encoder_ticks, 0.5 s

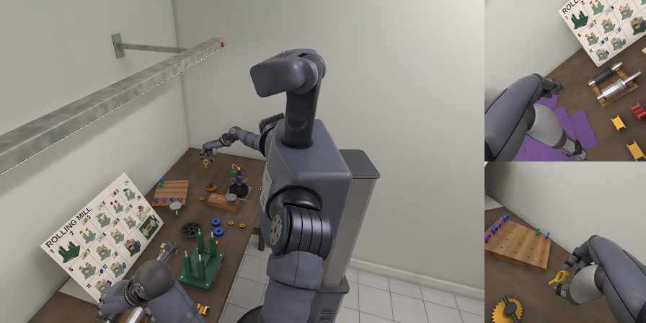R joints -22 42 45 76 88 -54 -47, 375 -646 150, 30 13 -95, 95 -13 28, 9, tips 15 29 124, 16 63 125, 6 45 66, -10 42 59, -22 41 53. L joints 16 42 -10 131 43 -91 19, 455 239 289, 0 0 -100, -95 30 0, 96, tips 15 12 123, 21 -106 124, 4 -106 125, -13 -107 122, -28 -104 102. Torso joints 843. Base. Camera 190 622 981, -1 -84 -55, -100 0 1
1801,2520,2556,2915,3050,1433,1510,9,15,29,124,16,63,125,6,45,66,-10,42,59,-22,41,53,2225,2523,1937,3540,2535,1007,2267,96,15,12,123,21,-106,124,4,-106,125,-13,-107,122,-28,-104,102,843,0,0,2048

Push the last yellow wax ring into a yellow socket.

1629,2453,2713,2947,3169,1302,1548,0,16,35,123,16,58,124,6,45,66,-10,42,58,-21,41,53,2223,2522,1936,3540,2533,1009,2266,96,15,12,123,21,-106,124,4,-106,125,-13,-107,122,-28,-104,102,845,0,0,2048
